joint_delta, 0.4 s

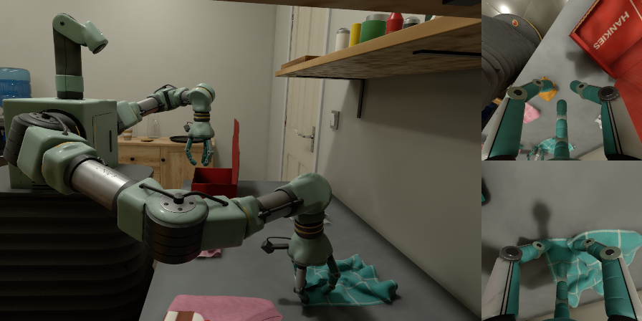R joints 71 38 -69 75 -136 100 133, 620 -254 21, 15 13 -98, 63 75 20, 42, tips 0 -29 147, 25 15 147, -25 15 147. L joints 119 65 -104 130 -110 112 97, 357 302 192, 0 0 -100, 34 94 0, 33, tips 0 24 147, 21 -12 147, -21 -12 146. Torso joints 307. Base. Camera 386 -898 443, 10 98 -20, 100 -9 4

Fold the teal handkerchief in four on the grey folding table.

R461516583425624469413502t500497500i500500500m500500500 L500500500500500500500501t500500500i500500500m501501500 B500500500
